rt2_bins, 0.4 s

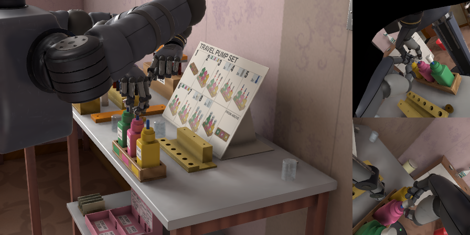R 370 -16 978, -9 -16 -98, -2 -99 17, 17, tips 13 30 124, 24 64 126, 7 60 126, -11 44 56, -22 42 51. L 504 48 997, -32 -20 -93, 79 49 -38, 0, tips 33 -78 95, 29 -110 121, 5 -41 64, -10 -38 59, -22 -37 55. Base. Camera -430 -1013 1413, 65 68 -34, 73 -68 1

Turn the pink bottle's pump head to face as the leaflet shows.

0 128 128 128 128 128 128 176 129 125 128 127 131 128 128 135 128 128 126 133 128 127 133 128 128 128 128 128 128 255 128 128 128 128 128 128 128 128 128 128 128 128 128 128 128 128 128 128
